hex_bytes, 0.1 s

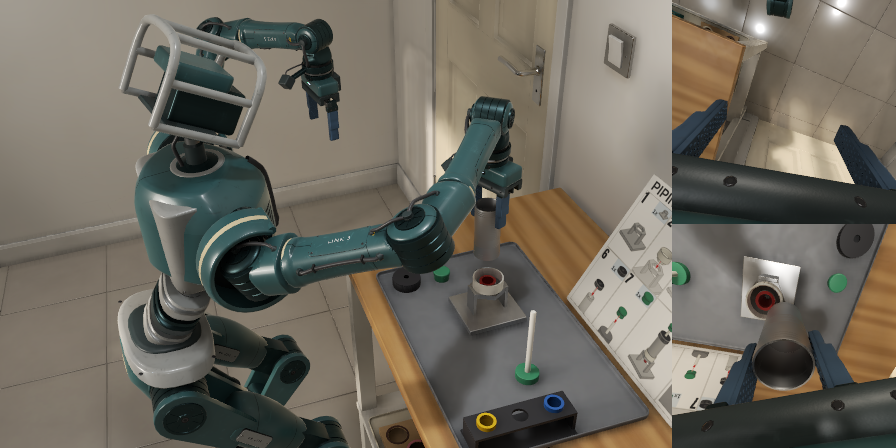R 223 808 1136, 1 100 -1, -62 1 78, 50. L -92 781 1500, 0 100 0, -40 0 92, 110. Base. Camera 1805, -5 58 81, 100 8 0

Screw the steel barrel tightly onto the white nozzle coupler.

84E7A08138008008009A3800800800800800800000800800800
